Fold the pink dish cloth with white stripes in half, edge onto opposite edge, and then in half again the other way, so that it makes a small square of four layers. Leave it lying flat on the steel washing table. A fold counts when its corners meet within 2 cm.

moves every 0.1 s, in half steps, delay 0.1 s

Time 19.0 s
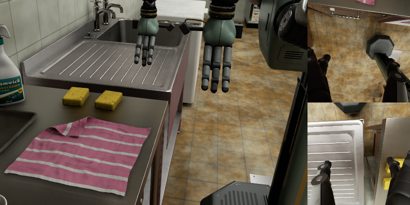C527 R498602545500600501486501401126t500424645i523603629m500574647r477603629e553515597 L541580444501600500514499599126t500576645i523400631m500426647r477400631e615496428

R503522503e504532493 L504520501e498530508
hold
hold
hold
hold
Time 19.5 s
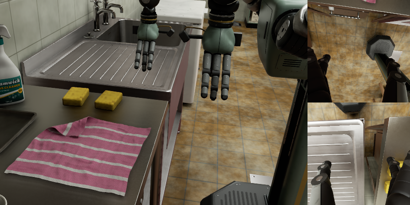C527 R498605545500600501486501401126t500424645i523603629m500574647r477603629e553519597 L541583444501600500514500599126t500576645i523400631m500426647r477400631e615499429

L502500502
R502498500500498502500t500503500m500498500 L495500503500498502500t500497500i500498498m500503500r500498498
R503498495497492503500t500506500m500494500 L483504502499496504500t500494500m500506500
R503500488497482505500t500509500m500491500 L465512502499492504500t500491500m500509500
R502502484494474507500t500510500m500490500 L446518504499486506500t500490500m500510500
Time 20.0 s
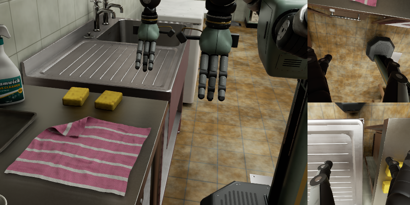C527 R498605544498600499493499400119t500430645i523603629m500568647r477603629e553518597 L537585444499600500511500599120t500570645i523400632m500432647r477400632e611500428

R502502482494470509500t500510500m500490500 L433522505498482510500t500490500m500511500
R502502480494466509500t500508500m500489500 L429524507498482510500t500492500m500511500
R505500479494464509500t500507499m500489499 L431522505498484510500t500493500m500511500
R504500480493466511500t500506499m500489499 L433522505498484510500t500494500m500511500
R504500480492466510500t500506500m500490500 L433522505497484512500t500494499m500511500
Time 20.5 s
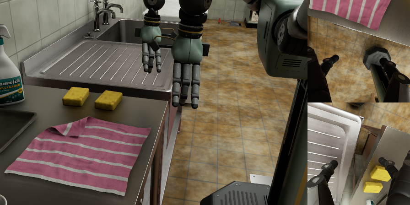C527 R498606538492599493522495403093t500441645i523603629m500553647r477603629e554517600 L519591444493600497496502600094t500559646i523400632m500447647r477400632e599501429

R502500480492466508500t500507500m500489500 L433520505497482512500t500493499m500511500
R502502480494466509500t500508500m500494500 L435520506498482510500t500492499m500511500
R502502482493466511500t500509500m500495500 L435522506498484510500t500492500m500512500
R502500482492466510500t500509499m500496500e502496509 L435522506498484510500t500491500m500512500
R502500482492466508500t500509499 L435520506498484510500t500491500m500505500
